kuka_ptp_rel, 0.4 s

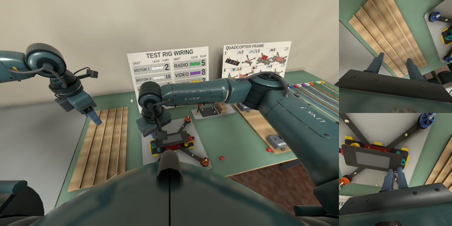R joints 83 7 -92 103 -98 89 60, 349 53 66, 0 0 -100, -59 81 0, 12. L joints 120 67 -117 122 -81 85 16, 377 286 149, 1 0 -100, -59 -81 -1, 62. Torso joints 365. Base. Head 0 48. Camera 108 0 471, 67 0 -74, 0 -100 0

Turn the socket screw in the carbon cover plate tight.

R: PTP_REL {A1 1.63, A2 -0.11, A3 -1.45, A4 -0.29, A5 1.61, A6 -1.56, A7 -51.61}
